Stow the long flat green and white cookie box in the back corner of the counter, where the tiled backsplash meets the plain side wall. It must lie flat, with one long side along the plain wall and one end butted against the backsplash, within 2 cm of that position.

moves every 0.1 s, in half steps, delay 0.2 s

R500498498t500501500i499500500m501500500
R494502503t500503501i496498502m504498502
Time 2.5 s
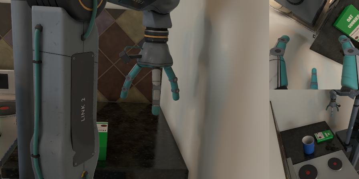C514 R513553444500600500494500600142t500418647i571541647m429541647e473490376

R483506509502500498500t500512504i485491505m515491505
R463514520503500495500t500504501i495497502m505497502
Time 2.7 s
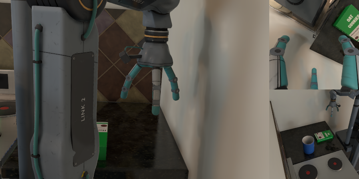C514 R513553444500600500494500600142t500419647i570541647m430541647e473490376

R444522530505500493500t500511503i485491504m515491504
R426534541507500491500t500496498i506504497m494504497
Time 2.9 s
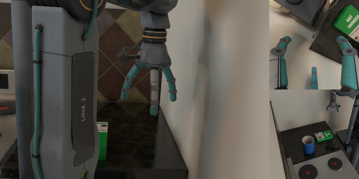C514 R511554445501600500494500600131t500425649i563536650m437536650e473490376

R413544549508500488500t500504501i495497501m505497501
R404552555510498488500t500493497i510506496m490506496
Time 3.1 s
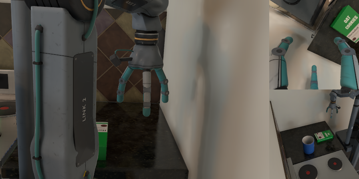C514 R507556448503600501494499600122t500428650i559534651m441534651e472490375

R400558555510498488500t500505500i496498500m504498500
R402562555510498488500t500495498i507504497m493504497
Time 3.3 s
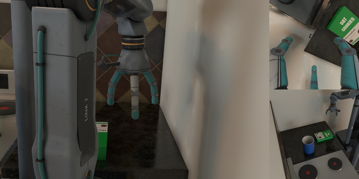C514 R499560452507600503494497600126t500427649i560535650m440535650e473490375

R403566553510500488500
R405570552510500488500t500495498
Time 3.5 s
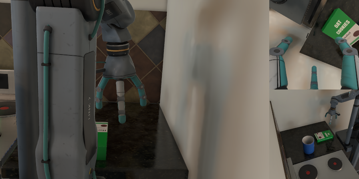C514 R489566458512599506493494600127t500427648i561536649m439536649e474490377

R407576552512500488500
R413576547512498488500
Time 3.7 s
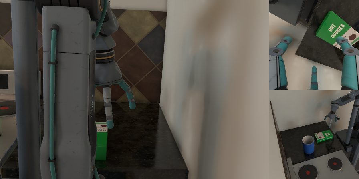C514 R481572462516598509493492599138t500423647i566538647m434538647e474490381

R422572542512498488500
R439560533511498490500
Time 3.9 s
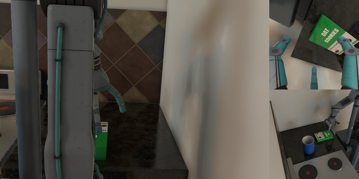C514 R476577466519598511492490599139t500423647i567539647m433539647e474490383

R455548524509500490500
R474532515
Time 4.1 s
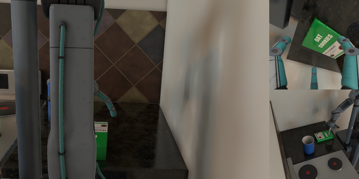C514 R469583469522596514491487599139t500423646i567539647m433539647e472490389

hold
hold
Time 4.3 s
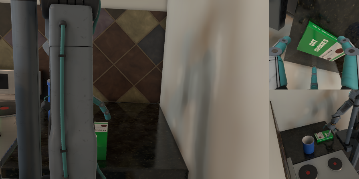C514 R465587471526595517491485598139t500423646i567539647m433539647e469491394

hold
hold
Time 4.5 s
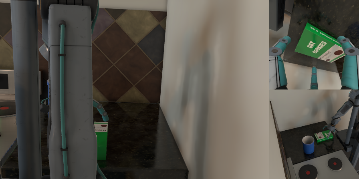C514 R464588472526595517491485598139t500423646i567539647m433539647e469491395

hold
hold
R504496497
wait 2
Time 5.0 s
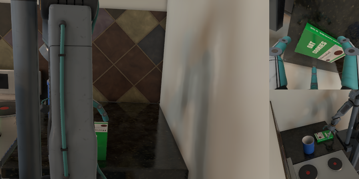C514 R464588472526595517491485598139t500423646i567539647m433539647e469491395

R502498498
hold
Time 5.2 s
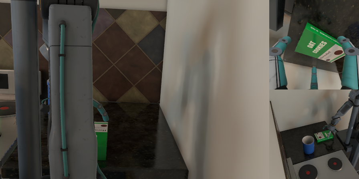C514 R465588472526595517491485598139t500423646i567539647m433539647e469491395

hold
R502512498
R502526500
R507546507500498500500
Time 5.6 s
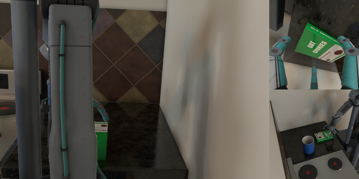C514 R465588472526595517491485598139t500423646i567539647m433539647e469491394

R515554516
R524546524
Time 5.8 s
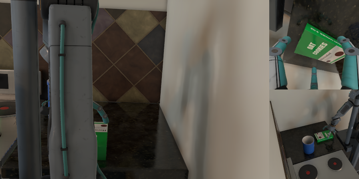C514 R465591472526595517491485598139t500423646i567539647m433539647e469491395

R534530531
R542512542502500500500
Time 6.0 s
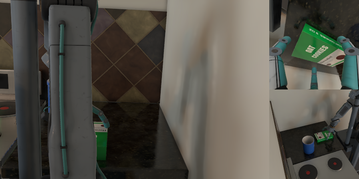C514 R466595473526595517490485598139t500423646i567539647m433539647e468492398

R551502550504500497500
R562496565509500490500
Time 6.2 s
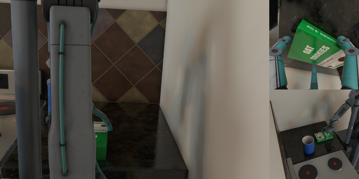C514 R469598477526595517490485598140t500422646i568539647m433539647e468493404

R572494581511500484500
R579492594516500477500i498500500
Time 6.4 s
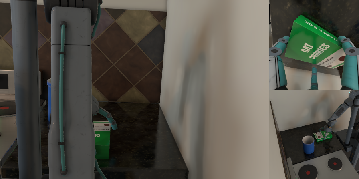C514 R472598481526595518490484598140t500422646i568539647m433539647e469493405

R582490600519500470500t500501501
R578490604523500466500
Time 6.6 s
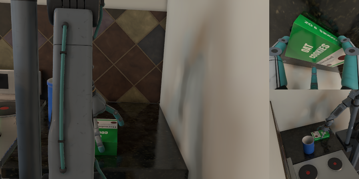C514 R479598488530593521489482598140t500422646i568539647m433539647e469494409

R575490609526500463500i498500500
R570490612526500463500
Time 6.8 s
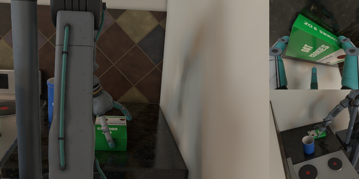C514 R485597496538589525488478597140t500421646i568539647m433539647e470496414

R566490615526500463500t500502501
R560490618525500465500
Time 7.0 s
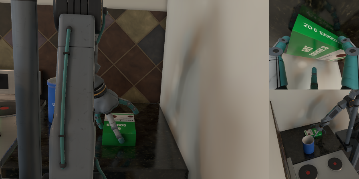C514 R493596508549581533484471594140t500421647i567539646m433539647e470500423

R557492620523498468500t500502500
R553492623522498472500t500502500
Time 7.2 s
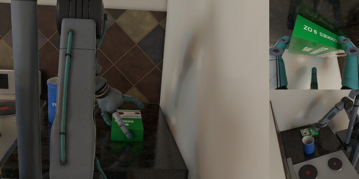C514 R497595516554576536482468593140t500422647i567539646m433539647e470502426

R552494625520498474500
R550494626516500477500
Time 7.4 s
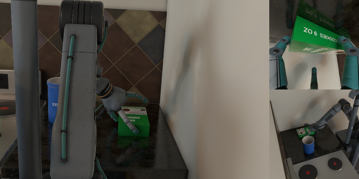C514 R502595526561568541479464591139t500422647i567539646m433539647e469506433

R548496626515500481500
R546496626512500486500
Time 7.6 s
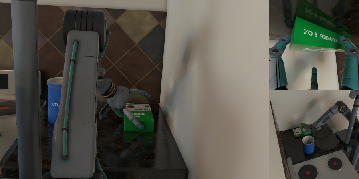C514 R506594537565562544476461589139t500423647i567539646m433539647e470511440

R543496625510500488500
R540496617
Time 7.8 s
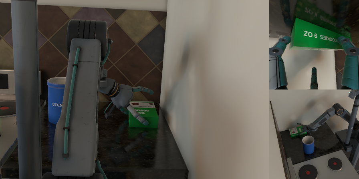C514 R510594547568557546475459588139t500423647i567539646m433539647e471518448

R534498604505498493500
R526498581i500499500
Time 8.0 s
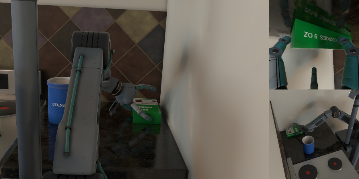C514 R514594558570554547474458587139t500423647i567539646m433539647e472525455

R522498557504498497500
R518496537
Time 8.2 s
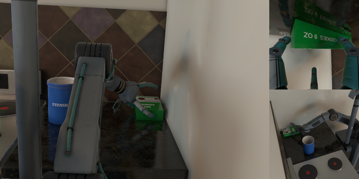C514 R516594567571553548473458587139t500423647i567539646m433539647e473533461

R518496525
R517498517i500500501
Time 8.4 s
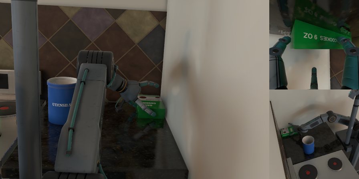C514 R518594571571552548472458586139t500423647i567539646m433539647e474539464

R516498513
R512498508
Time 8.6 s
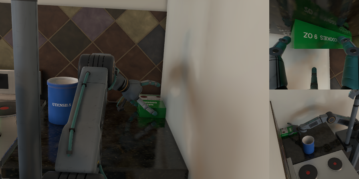C514 R519594573571552548472457586139t500423647i567538646m433539647e474542466

hold
Ri497499501
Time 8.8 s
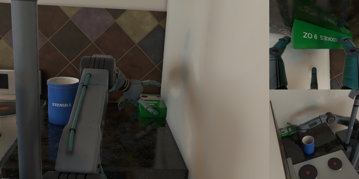C514 R520594575571552549472457586141t500422647i569539646m433539647e475544467

Ri496499501
Ri495499502
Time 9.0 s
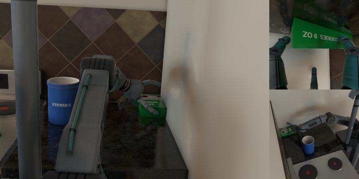C514 R520593575570552549472457586142t500421646i570539646m433539647e475544467

hold
R501492494t500498501i499502502m496502500
R495482485t500497501
R486464468
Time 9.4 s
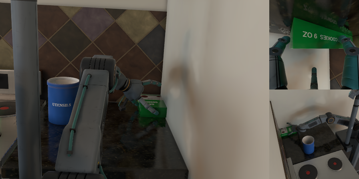C514 R520593575570552549472457586142t500421646i570539646m433539647e475544467

R477442445i498501501
R471422424i500500499
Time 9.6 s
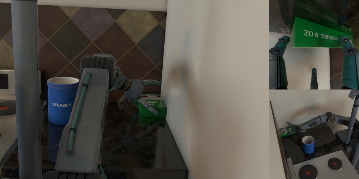C514 R520591573570551549472457586142t500419647i570541647m429541647e475541465

R470408408i501500499
R474406403
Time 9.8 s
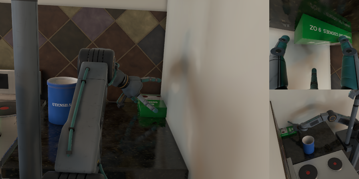C514 R518587570571551549472457586142t500418647i569542648m429541647e475538463

R480410404
R484422416i501500500
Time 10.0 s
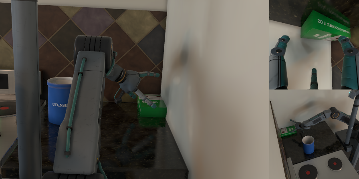C514 R516580562571551549471457585142t500418647i570541647m429541647e473528457

R489440433
R492460455
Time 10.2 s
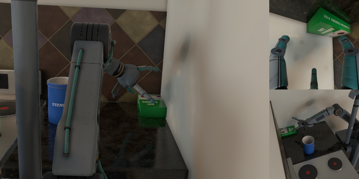C514 R514573554570551549471457585142t500418647i570541647m429541647e472519449

R498478476
hold
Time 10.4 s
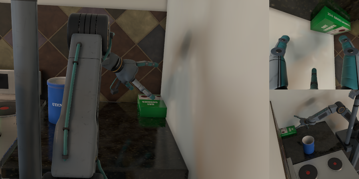C514 R513568549570551549471457585142t500418647i571541647m429541647e472514443

R501496496
hold
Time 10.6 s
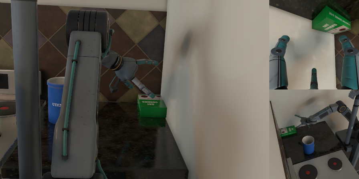C514 R513566547571551549472457586142t500418647i571541647m429541647e472512441

hold
hold
